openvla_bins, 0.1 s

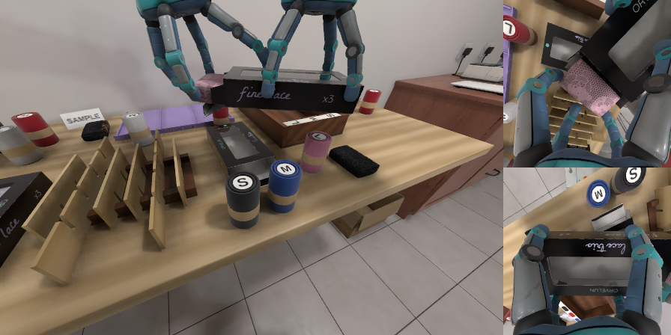R 74 -128 248, -2 78 63, -67 -48 56, 126, tips 0 -73 122, 72 0 122, 0 72 122, -72 0 122. L -74 -127 249, 18 75 64, 98 -11 -15, 105, tips 0 97 106, 52 0 124, 0 -22 123, -39 0 124. Base. Camera 214, 0 -79 -62

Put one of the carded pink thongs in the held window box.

128 128 128 128 128 128 237 128 128 128 128 127 128 128 128 128 128 128 128 130 128 128 128 128 128 213 128 128 128 128 128 128 128 128 128 128 128 128 128 128 128
